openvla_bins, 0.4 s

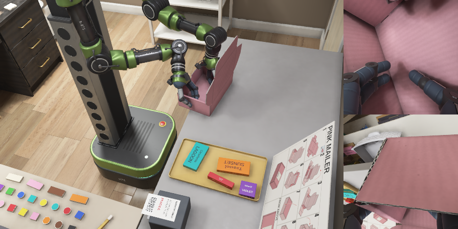R 90 -56 1455, 45 85 28, 56 -51 66, 22, tips 0 -22 144, 12 20 145, -12 15 144. L 199 -124 1516, 17 96 23, -36 -15 92, 29, tips 0 21 144, 12 -24 147, -12 -24 147. Base. Camera 1096, -9 -66 -75

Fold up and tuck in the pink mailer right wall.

127 131 125 120 119 134 15 128 134 125 128 121 125 128 122 126 128 128 128 128 128 128 131 128 128 128 128 128 128 128 128 128 128 128 128
